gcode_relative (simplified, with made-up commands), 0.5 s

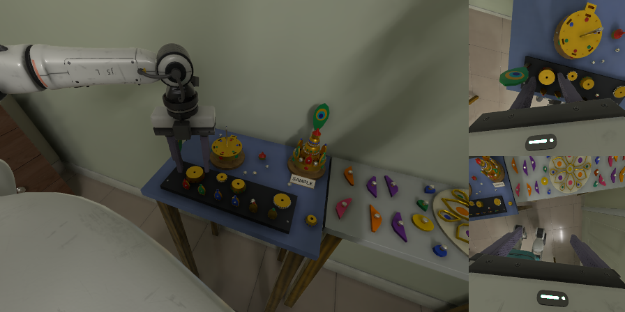R 404 -175 362, 0 0 -100, 0 -100 0, 128. L 375 378 40, 0 0 -100, 63 -78 0, 58. Base. Head 38 43. Camera 135 52 437, 58 46 -68, 62 -78 0

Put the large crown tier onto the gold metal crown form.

T2 G91 G1 X0.8 Y0.7 Z-18.5 A0.0 B0.0 C5.1 S58.4
